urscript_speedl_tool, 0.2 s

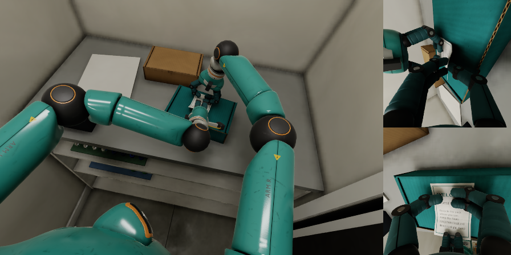R 83 589 531, -20 97 10, 91 22 -34, 13, tips 0 -16 130, 12 14 130, -12 14 129. L 67 559 448, 10 55 83, -19 83 -53, 0, tips 0 8 145, 12 -5 146, -12 -5 147. Base. Camera 667, 6 83 55, 100 -7 0

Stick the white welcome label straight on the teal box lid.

speedl(in_tool([0.000, 0.000, 0.002, 0.00, 0.00, 0.00]), a=5) # right
rq_move(218) # right
set_thumb([0.000, 0.000, 0.000]) # right
set_index([0.000, 0.000, 0.000]) # right
set_middle([0.000, 0.007, 0.004]) # right
speedl(in_tool([0.000, 0.000, 0.000, 0.00, 0.00, 0.00]), a=5) # left
rq_move(255) # left
set_thumb([0.000, 0.024, 0.012]) # left
set_index([0.000, -0.025, 0.013]) # left
set_middle([0.000, -0.021, 0.009]) # left
set_base([0.000, 0.000, 0.00])
